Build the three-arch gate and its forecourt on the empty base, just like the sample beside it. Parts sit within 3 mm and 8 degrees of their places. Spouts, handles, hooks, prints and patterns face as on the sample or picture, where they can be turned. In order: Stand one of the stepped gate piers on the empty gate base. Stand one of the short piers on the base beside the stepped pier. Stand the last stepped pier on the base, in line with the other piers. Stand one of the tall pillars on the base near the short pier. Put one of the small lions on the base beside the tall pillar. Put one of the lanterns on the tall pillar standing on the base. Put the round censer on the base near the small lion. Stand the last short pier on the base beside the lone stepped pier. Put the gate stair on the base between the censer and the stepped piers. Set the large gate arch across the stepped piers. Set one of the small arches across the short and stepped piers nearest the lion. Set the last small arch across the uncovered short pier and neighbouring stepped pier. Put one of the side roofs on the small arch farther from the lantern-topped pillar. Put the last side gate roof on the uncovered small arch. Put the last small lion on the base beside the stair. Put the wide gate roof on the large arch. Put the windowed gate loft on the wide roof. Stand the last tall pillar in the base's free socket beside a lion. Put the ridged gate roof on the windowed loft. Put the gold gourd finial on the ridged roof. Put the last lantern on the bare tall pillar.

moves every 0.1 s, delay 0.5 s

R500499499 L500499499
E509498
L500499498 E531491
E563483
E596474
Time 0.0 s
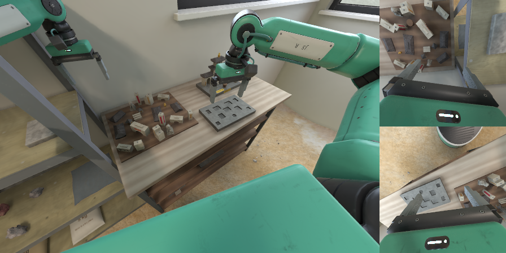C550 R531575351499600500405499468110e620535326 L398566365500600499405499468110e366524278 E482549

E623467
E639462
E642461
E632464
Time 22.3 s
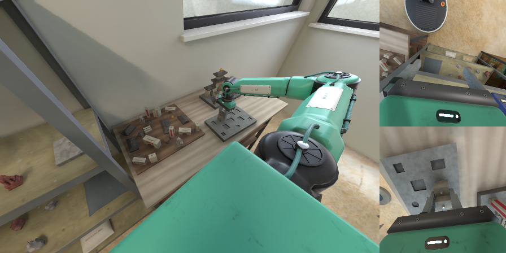C549 R549644402499600500445500583034e614557342 L400567233500600499425499433110e357532153 E459548

R500500499500500500510
hold
hold
hold
hold
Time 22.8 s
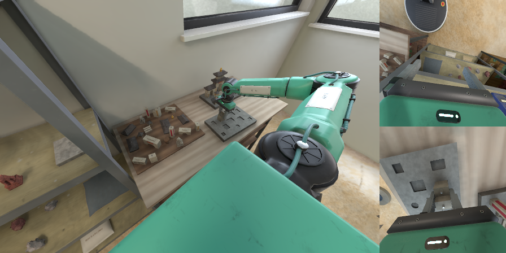C549 R549644402500600500445500583034e614557342 L400567233500600499425499433110e357532153 E459548

hold
R500489499
R500478499
R499467498
R496460497500501500500
R486462492500503500500
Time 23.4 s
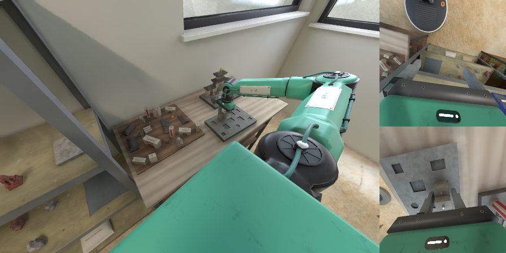C549 R549645402499600500445500583044e614558342 L400567233500600499425499433110e357532153 E459548

R474468487500505500500
R463477482500507500500
R458486479500508500500
R456494478500508500500
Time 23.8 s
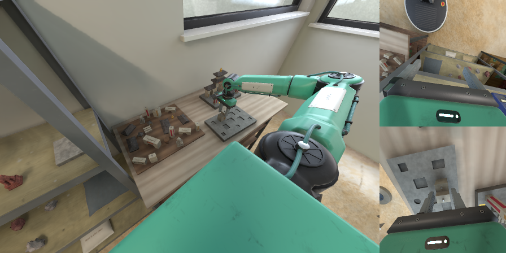C549 R549636402499600500445500583044e615557340 L400567233500600499425499433110e357532153 E459548

R456501478500507500500
R458507479500507500500
R460513480500507500500e474500522 Le500500502
R467519483500507500500
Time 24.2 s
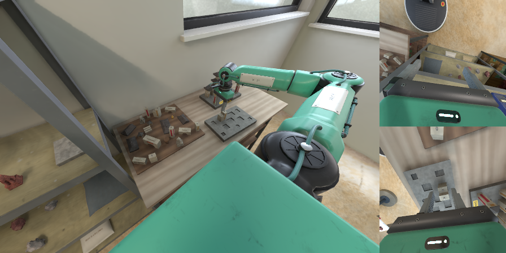C548 R536622396499600500453499588044e612557344 L400567233500600499425499433110e357532153 E459548

R475522487500506500500
R486524492
R494521496500501501500
R499515498
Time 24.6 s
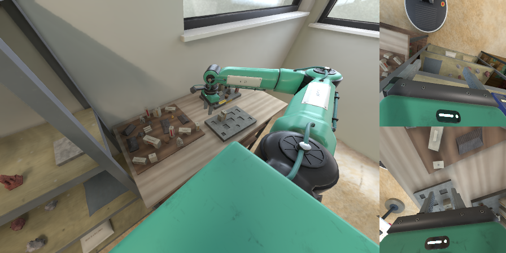C548 R519623388500600500462500592044e605557351 L400567233500600499425499433110e357532153 E459548

R500509499
R501504499
hold
hold
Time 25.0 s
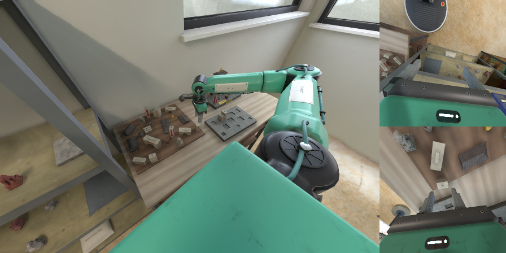C549 R507634382500600500470500595044e596559358 L400567233500600499425499433110e358532153 E459548

hold
hold
hold
hold
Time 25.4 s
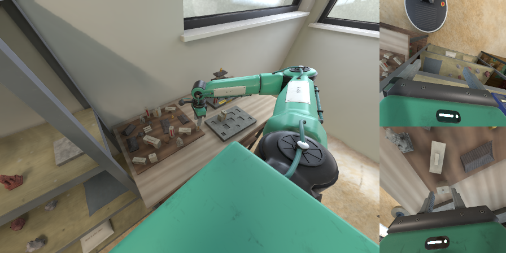C549 R507638382500600500470500595044e595560358 L400567233500600499425499433110e357532153 E459548

R501500500
hold
hold
R500499499
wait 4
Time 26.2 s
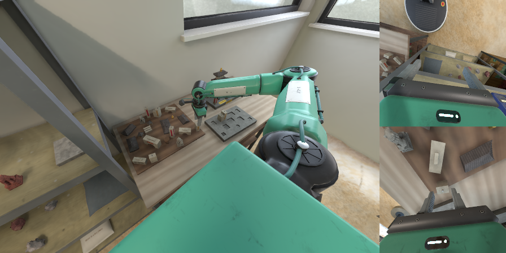C549 R507638382500600500470500595044e595560358 L400567233500600499425499433110e357532153 E459548

R500505498
R500511498
R500514499
R500514500
R500512499
R500510499
R500507499
R500503499
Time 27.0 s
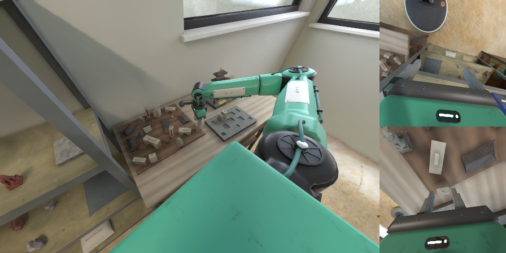C548 R507641382500600500470500595044e594561359 L400567233500600499425499433110e357532153 E459548

hold
R501500499
R501499499500500500460
R501499499500500500460
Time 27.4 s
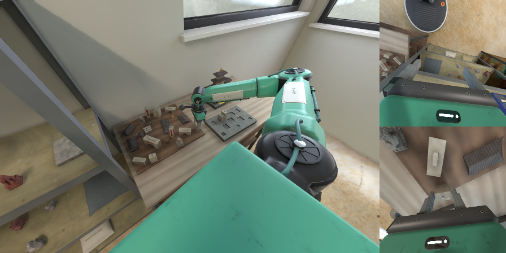C549 R507647382500600500470500595044e593562359 L400567233500600499425499433110e357532153 E459548

R500499499500500500464
hold
hold
hold
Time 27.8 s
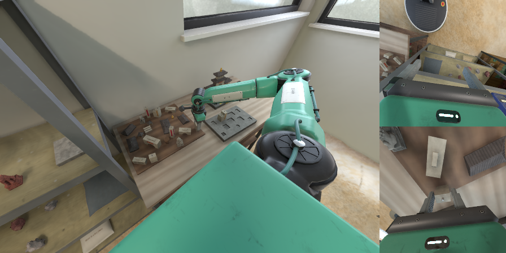C549 R507648382500600500470500595035e593562359 L400567233500600499425499433110e357532153 E459548

R502489500
R505478501501498500500
R516471505501494500500
R530470509500491500500
R540476514499489500500
R544484516500488500500
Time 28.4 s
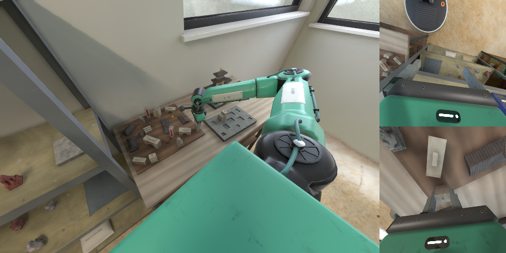C549 R507647382500600500470500595033e594562359 L400567233500600499425499433110e357532153 E459548

R542494515500489500500
R535503512500491500500
R523512508500494499500
R512517503500497499500
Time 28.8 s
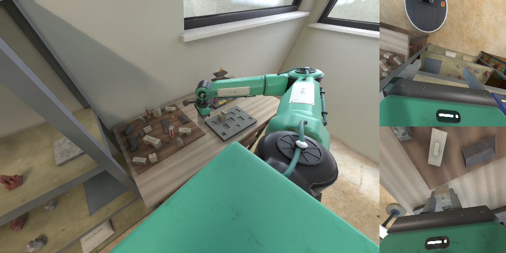C549 R516635386499600501460499592033e604559352 L400567233500600499425499433110e358532153 E459548

R504515501
R501510499
hold
R500500498
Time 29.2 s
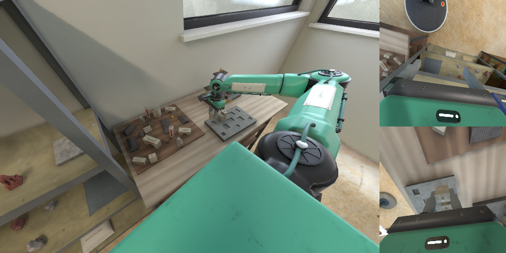C548 R533635392499600500447500584033e611558345 L400567233500600499425499433110e357532153 E459548

hold
hold
hold
hold
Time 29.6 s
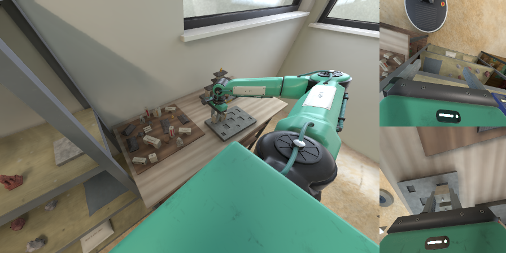C549 R535641393500600500445500584033e611558345 L400567233500600499425499433110e357532153 E459548

hold
R500500499
R500502499
R501504499
R501504499
R500504499
R500504499
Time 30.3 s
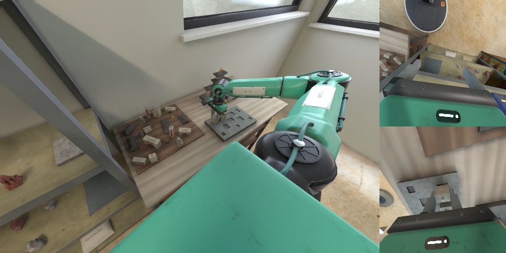C549 R535641393500600500445500584033e611558345 L400567233500600499425499433110e357532153 E459548

R500504499
R500503499
R500502499
R500501499
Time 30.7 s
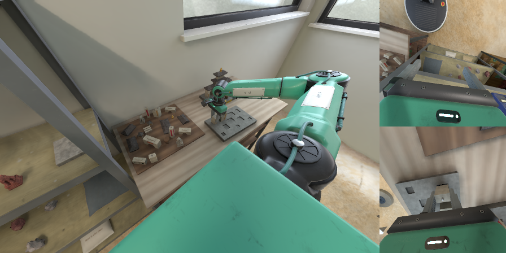C549 R535643393500600500445500584033e610558346 L400567233500600499425499433110e357532153 E459548

R500500499
hold
hold
R500500499500499500511
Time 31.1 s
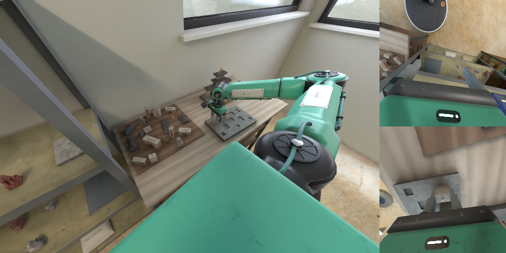C549 R535646393500600500445500584033e610559346 L400567233500600499425499433110e357532153 E459548

hold
hold
hold
hold
hold
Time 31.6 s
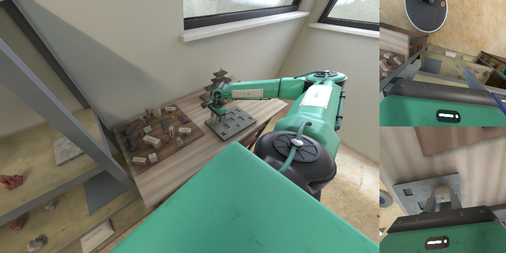C548 R535646393500600500445500583043e610559346 L400567233500600499425499433110e357532153 E459548

R500488499
R499476499
R493468501500499500500
R483466503500497500500
R469470505500494500500
R457474508500491500510e471497526 Le500500502
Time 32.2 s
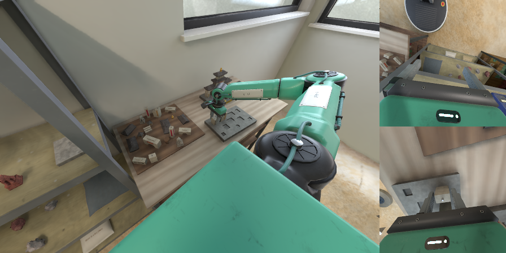C549 R535644393500600500444500583044e610558346 L400567233500600499425499433110e357532153 E459548

R451479510500489500500
R450482511501488500500
R449487510500488500500
R449489510500488500500
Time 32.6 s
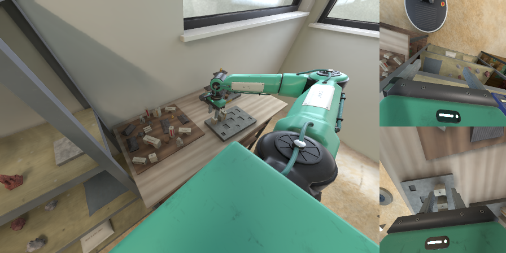C548 R527631395500600500441500580044e607558349 L400567233500600499425499433110e357532154 E459548

R449490510501488500500
R448492510501488500500
R448494511500488501500
R448495511500488501500e448498516
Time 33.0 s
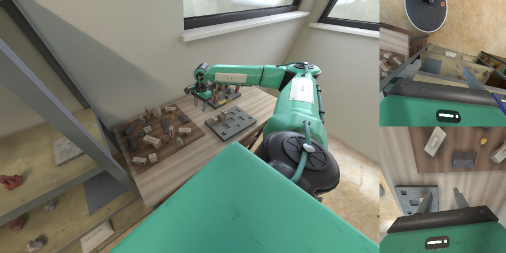C549 R505623399500600500427500569054e590557361 L400567233500600499425499433110e357532153 E459548

R448496510501487500500e446497512
R447498510501488500500e444499509
R448502511500488501500
R449504511500489501500
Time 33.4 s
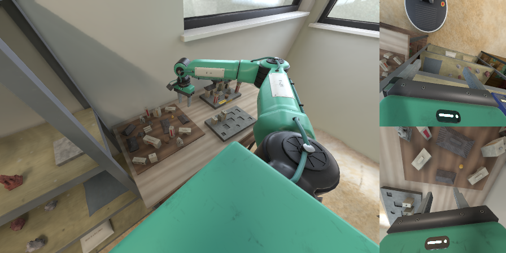C549 R482620404500600500416500554054e569556370 L400567232500600499425499433110e358532153 E459548

R454509510501490500500
R460513508501491500500
R473517506501495501500
R486520503501498501500
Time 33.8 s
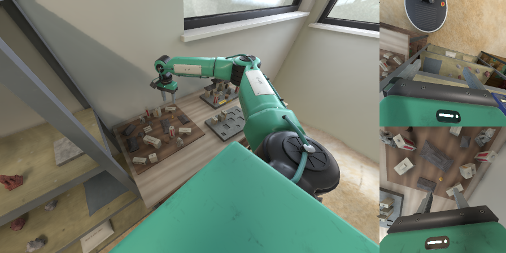C549 R458620409500600499407500537054e545556374 L401567232500600499425499433110e358532153 E459548

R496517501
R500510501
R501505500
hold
